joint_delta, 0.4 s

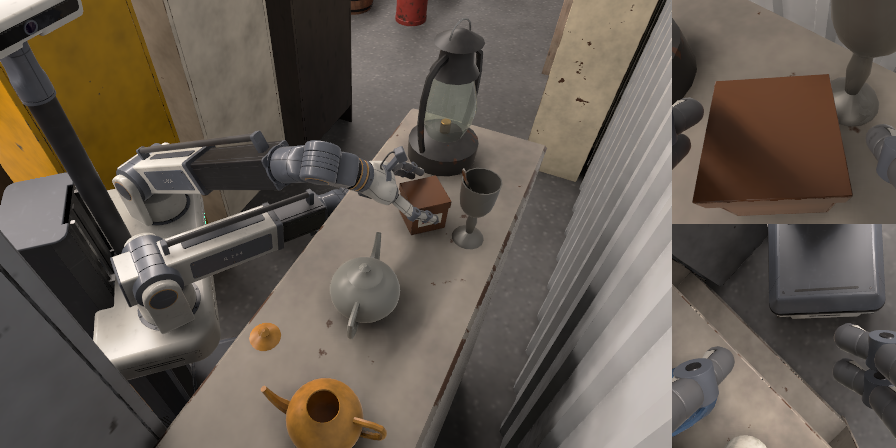R joints -14 85 103 0 -113 -76, 445 -70 958, -45 -12 -88, -3 99 -12, 59, tips 0 -39 146, 12 37 147, -12 37 147. L joints -50 117 236 -40 -78 127, 627 -278 1381, 83 0 -56, -7 -99 -10, 102, tips 0 59 146, 12 -55 147, -12 -65 146. Torso joints 709. Camera 300 -900 2069, 15 65 -74, 96 -27 -4

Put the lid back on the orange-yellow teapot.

R500500500500500500501t500500500i500500500m500500500 L500502500500498498497t500500500i500498500m500507500
